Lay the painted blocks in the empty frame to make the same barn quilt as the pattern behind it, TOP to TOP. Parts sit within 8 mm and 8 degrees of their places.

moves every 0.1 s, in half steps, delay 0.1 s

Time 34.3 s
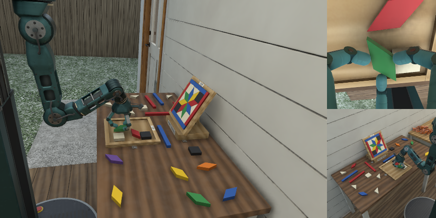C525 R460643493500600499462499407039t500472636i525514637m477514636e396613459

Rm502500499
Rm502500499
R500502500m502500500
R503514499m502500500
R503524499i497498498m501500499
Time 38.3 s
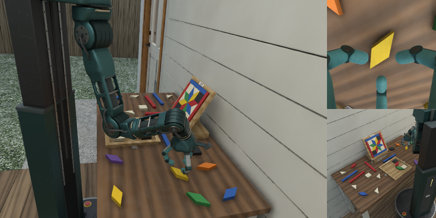C525 R529642423500600500431500427047t500469636i528516636m473516637e462609440

hold
hold
hold
hold
R503510499 B500500500
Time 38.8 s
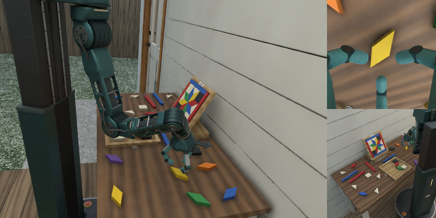C525 R528642424500600500431500427047t500469636i528516636m473516637e463609440

R501518498
R499522497
R502520497
R503514499
hold
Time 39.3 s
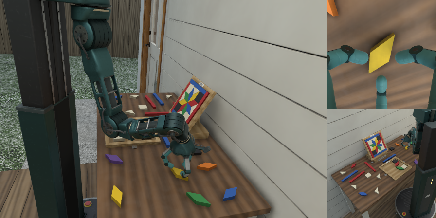C525 R529646423500600500431500427047t500469636i528516636m473516637e462609440

R500500500
hold
hold
hold
R500512500
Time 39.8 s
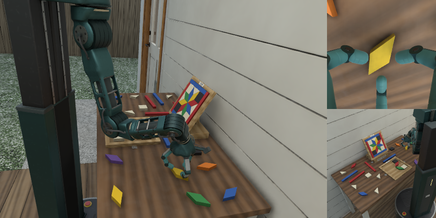C525 R529646423500600500431500427047t500469636i528516636m473516637e462609441

R499522502t500501500i498499500m502499500
R497522501i498499499m502499499
R500514500t500502499i496498498m504498498
R500508500t500501500i499500500m501500500
hold
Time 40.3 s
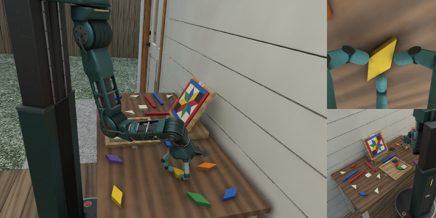C525 R529650423500600500431500427042t500470636i525515635m475514635e461610441

Ri500500501
Rt500503501i498499501m502499501
Rt500505500i496498500m504498500
Rt500505500i496498500m504497500
Rt500501499i498499499m502499499
Rt500502498i496498497m504498497
hold
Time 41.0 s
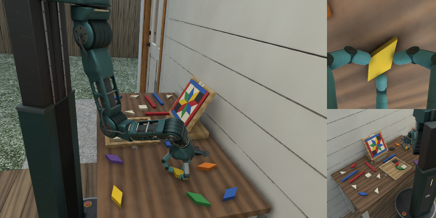C525 R529651423500600500431500427040t500472637i525514637m476514638e460610441

hold
Ri497498499
hold
hold
R500486500
R499472502
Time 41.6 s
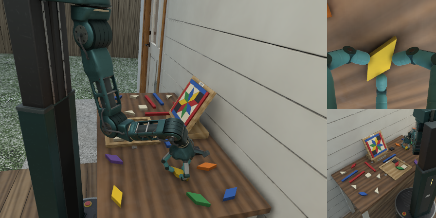C525 R529651423500600500431500427039t500471636i524514636m477513636e460610441

R492456514
R480450535
R460460567500496500500
R441476595500492500500
R430486610500486500500i498498498m502498499
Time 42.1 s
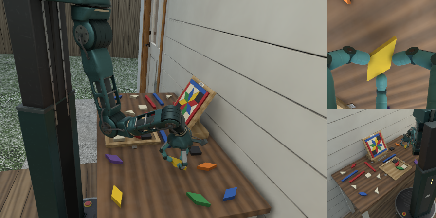C525 R524641430500600500432500427038t500471637i524514636m477513636e458611444

R432488611502484501500
R432494611502480501500
R433498609502476501500
R430504610502470501500t500504498i498498499m501498499
R432508611502466501500
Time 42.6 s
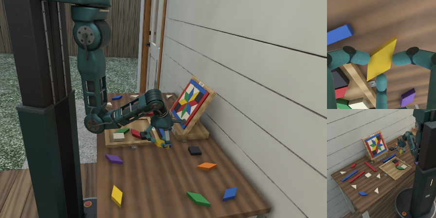C525 R507638459500600499445500417039t500471637i524514636m477513636e440613453

R431512613502462501500i498498499m501498499
R433514609502462501500i498498499m501498499
R437516602502464501500i498497499m501498499
R445516593502466501500i499497499m501498499
R459514568502474501500i499497499m501498500
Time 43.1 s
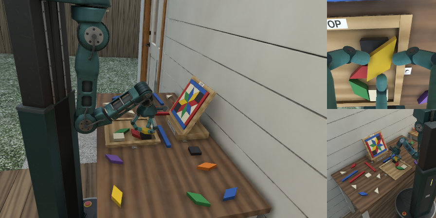C525 R489641487500600499474499403039t500471637i524514636m477513636e429613449

R475508543502484501500i499497499m501498500
R490504522i499497499m501498500
Ri499497499m501498499
Ri499497499m501498499
R501500498502500501500i499497499m501498499
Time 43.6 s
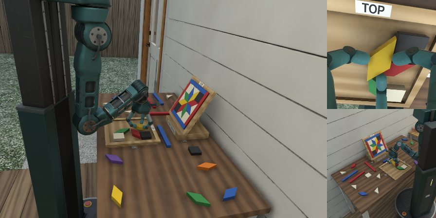C525 R483643498500600499487499401038t500471637i524514636m477513636e431613447

Ri499497499m501498499
Ri499497499m501498499
Ri499497499m501498499
R500502500i499497499m501498499
R498506499i499497499m501498499
R498514499501500498500i499497499m501498499
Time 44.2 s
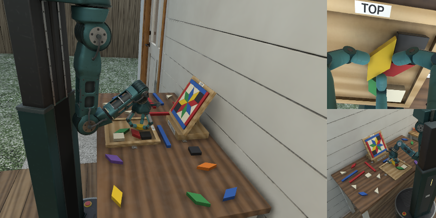C525 R483643498500600500487500401038t500471637i524514636m477513636e431613447

R498522499t500503498i499498499m500498499
R500520500t500501500i500499500m500499500
R500514500t500499500i501500500m499500500
R500508500t500498500i501501500m499501500
Rt500497500i502501500m498501500
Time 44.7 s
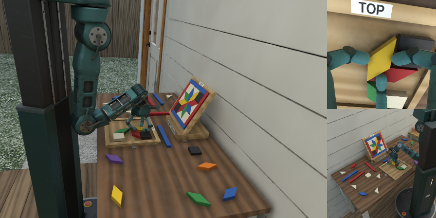C525 R482647498500600500487500401039t500471637i524514636m477513636e428612446

Ri503502500m496502500
Rm496502501
Rm496502501
Ri502501500m496502501
R498498499t500497502i504502503m494504504
